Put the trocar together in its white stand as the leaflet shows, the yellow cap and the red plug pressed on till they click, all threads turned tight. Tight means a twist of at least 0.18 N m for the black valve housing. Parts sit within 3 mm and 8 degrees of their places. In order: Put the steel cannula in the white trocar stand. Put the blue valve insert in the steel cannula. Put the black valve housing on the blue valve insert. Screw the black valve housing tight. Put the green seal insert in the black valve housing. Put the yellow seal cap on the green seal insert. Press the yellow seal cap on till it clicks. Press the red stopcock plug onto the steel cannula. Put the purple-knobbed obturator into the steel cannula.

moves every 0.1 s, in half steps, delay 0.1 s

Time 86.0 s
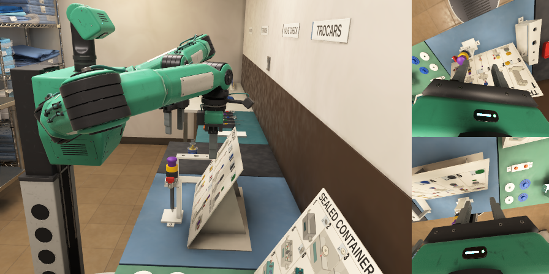C518 R510584466500600500496500400045e455531391 L477583519500600500552500585055e497518610

hold
hold
hold
R496496504
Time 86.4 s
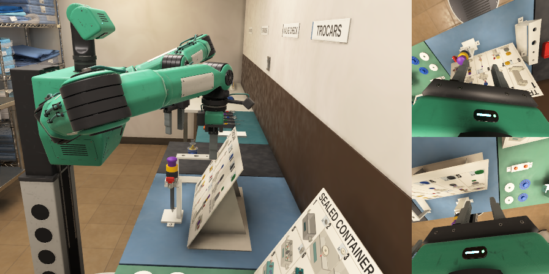C518 R510584466500600500497500400045e455531391 L478583519500600500552500585055e497518610

R497496506 L497498503
hold
hold
hold
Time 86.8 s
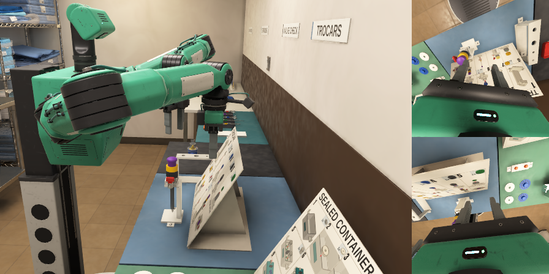C518 R510583466500600500497500400045e456530391 L477583519500600500552500585055e497518610

hold
hold
hold
hold
